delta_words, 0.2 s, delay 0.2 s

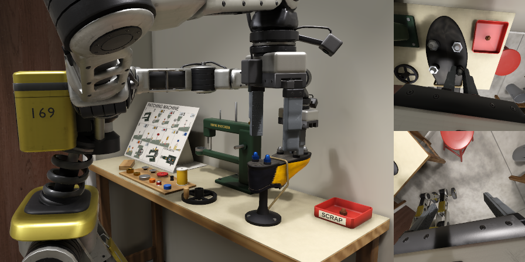R 113 98 536, 0 100 0, 23 0 -97, 110. L 288 234 1018, 0 100 0, 51 0 -86, 17. Base. Camera 426, 0 17 99, 100 1 0

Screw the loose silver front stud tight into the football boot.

R right 0 L right 1 cw 43 open 10 B500500500
